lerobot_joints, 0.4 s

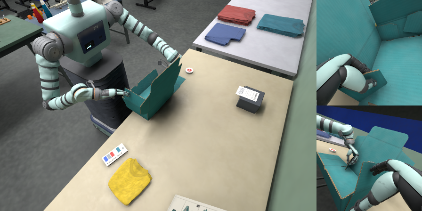R joints 5 30 2 133 80 -73 23, 409 -163 904, 16 53 -83, 82 39 41, 81, tips 13 -10 103, 17 91 103, 3 90 105. L joints 54 29 -32 74 98 -80 8, 558 65 828, -25 -22 -94, -63 78 -2, 0, tips 12 -34 103, 18 -43 105, 3 -44 103. Torso joints 218. Base. Camera 936 -530 1579, -36 49 -79, 84 55 -4
{"right_j1.pos": 5.0, "right_j2.pos": 30.4, "right_j3.pos": 1.7, "right_j4.pos": 133.3, "right_j5.pos": 80.2, "right_j6.pos": -72.6, "right_j7.pos": 23.3, "right_grip.pos": 100, "right_thumb_x.pos": 12.6, "right_thumb_y.pos": -10.4, "right_thumb_z.pos": 103.3, "right_index_x.pos": 17.4, "right_index_y.pos": 90.9, "right_index_z.pos": 103.4, "right_middle_x.pos": 3.3, "right_middle_y.pos": 89.9, "right_middle_z.pos": 105.1, "left_j1.pos": 53.7, "left_j2.pos": 29.3, "left_j3.pos": -32.3, "left_j4.pos": 74.2, "left_j5.pos": 97.8, "left_j6.pos": -79.6, "left_j7.pos": 8.4, "left_grip.pos": 0, "left_thumb_x.pos": 12.2, "left_thumb_y.pos": -34.0, "left_thumb_z.pos": 103.2, "left_index_x.pos": 17.9, "left_index_y.pos": -42.9, "left_index_z.pos": 105.2, "left_middle_x.pos": 3.3, "left_middle_y.pos": -43.7, "left_middle_z.pos": 103.5, "t1.pos": 217.5, "forward.pos": 0.0, "left.pos": 0.0, "turn_left.pos": 0.0}

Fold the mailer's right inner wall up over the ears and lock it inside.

{"right_j1.pos": -0.1, "right_j2.pos": 12.6, "right_j3.pos": -5.9, "right_j4.pos": 132.7, "right_j5.pos": 57.0, "right_j6.pos": -62.8, "right_j7.pos": 17.2, "right_grip.pos": 100, "right_thumb_x.pos": 12.4, "right_thumb_y.pos": -10.5, "right_thumb_z.pos": 103.3, "right_index_x.pos": 19.1, "right_index_y.pos": 90.9, "right_index_z.pos": 103.4, "right_middle_x.pos": 3.9, "right_middle_y.pos": 90.6, "right_middle_z.pos": 105.9, "left_j1.pos": 54.1, "left_j2.pos": 28.3, "left_j3.pos": -32.7, "left_j4.pos": 71.3, "left_j5.pos": 98.7, "left_j6.pos": -80.1, "left_j7.pos": 7.4, "left_grip.pos": 0, "left_thumb_x.pos": 17.0, "left_thumb_y.pos": -62.2, "left_thumb_z.pos": 88.2, "left_index_x.pos": 15.3, "left_index_y.pos": -22.2, "left_index_z.pos": 93.5, "left_middle_x.pos": 3.8, "left_middle_y.pos": -36.8, "left_middle_z.pos": 100.3, "t1.pos": 216.7, "forward.pos": 0.0, "left.pos": -0.1, "turn_left.pos": 0.0}
